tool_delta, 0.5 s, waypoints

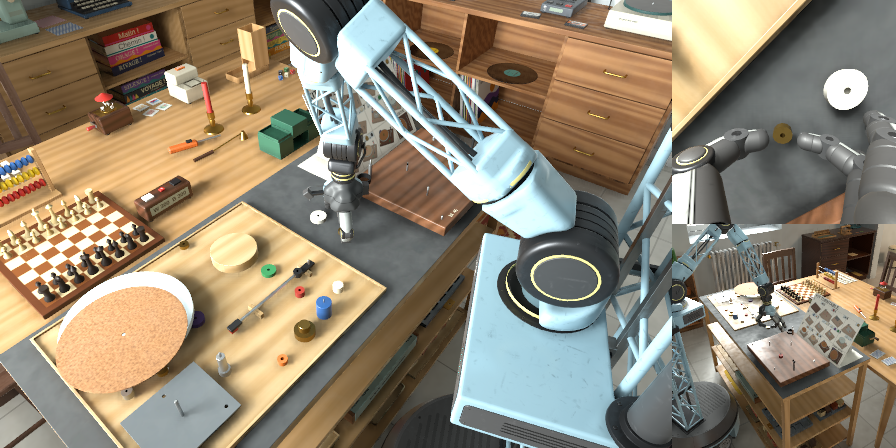R 10 873 944, 0 100 1, -12 -1 99, 33, tips 0 -30 158, 30 108 169, 0 26 160, -30 106 171. Base. Camera 1709, -1 67 74, 100 1 0

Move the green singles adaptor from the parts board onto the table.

R521488476501500500512t500494501i500516488m500506500r500518487 B500500500
